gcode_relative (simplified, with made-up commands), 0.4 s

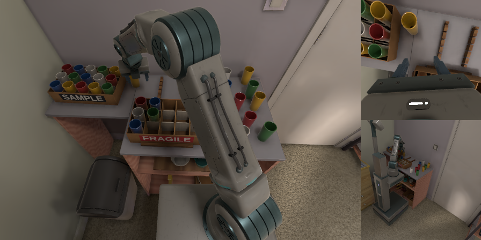R 607 339 146, 31 7 -95, 22 -98 0, 67. Base. Head 0 54. Camera -4 150 685, 58 0 -81, 0 -100 0

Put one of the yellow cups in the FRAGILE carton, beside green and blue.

G91 G1 X66.2 Y30.3 Z0.7 A0.9 B-3.3 C-15.7 S67.1
